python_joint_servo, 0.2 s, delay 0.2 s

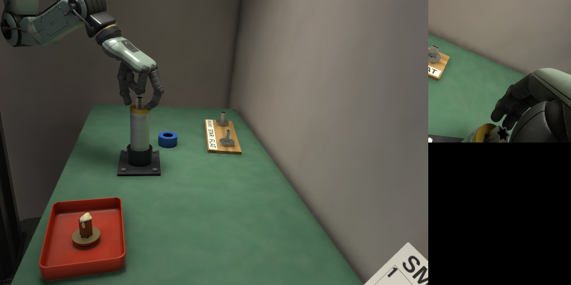R joints 57 -13 127 13 -78 -20, 345 -287 970, 2 -2 -100, 81 -58 3, 46, tips 19 23 149, 31 89 150, 8 89 150, -14 52 68. Torso joints 783. Camera 208 -1134 1245, 36 84 -41, 93 -35 10
arm.servo_j([0.988, -0.230, 2.218, 0.228, -1.353, -0.343])
arm.gripper.move(0.046)
arm.move_thumb(0.019, 0.023, 0.149)
arm.move_index(0.031, 0.089, 0.150)
arm.move_middle(0.008, 0.089, 0.150)
arm.move_ring(-0.014, 0.052, 0.068)
torso.move(0.783)

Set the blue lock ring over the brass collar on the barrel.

arm.servo_j([0.913, -0.191, 2.314, 0.204, -1.478, -0.287])
arm.gripper.move(0.070)
arm.move_thumb(0.019, 0.010, 0.149)
arm.move_index(0.031, 0.103, 0.150)
arm.move_middle(0.008, 0.102, 0.150)
arm.move_ring(-0.014, 0.048, 0.077)
